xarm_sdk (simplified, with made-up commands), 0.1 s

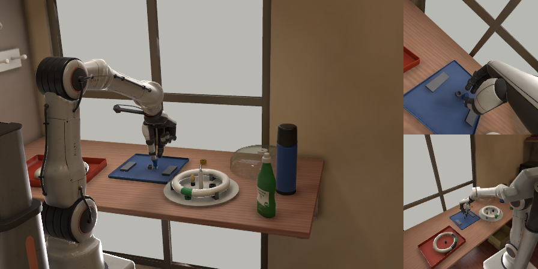R 609 80 827, -2 0 -100, 95 31 -2, 20, tips 22 47 175, 33 87 177, 9 88 177, -14 57 92, -30 56 83. Base. Camera -749 -806 1433, 85 43 -31, 44 -90 -3
arm.set_servo_cartesian([609.2, 80.3, 827.5, -179.0, -0.5, 108.2])
arm.set_gripper_position(122)
arm.move_thumb(21.6, 46.7, 175.4)
arm.move_index(33.2, 87.2, 177.0)
arm.move_middle(8.8, 87.9, 176.9)
arm.move_ring(-13.9, 57.3, 92.2)
arm.move_little(-30.0, 55.7, 83.3)
base.move(0.0, 0.0, 0.0)

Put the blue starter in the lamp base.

arm.set_servo_cartesian([609.3, 79.8, 814.8, -179.2, -0.5, 108.2])
arm.set_gripper_position(68)
arm.move_thumb(22.1, 54.5, 173.6)
arm.move_index(32.8, 82.6, 176.8)
arm.move_middle(8.8, 83.1, 175.6)
arm.move_ring(-13.9, 57.7, 90.0)
arm.move_little(-30.0, 56.1, 81.6)
base.move(-0.1, 0.0, 0.0)
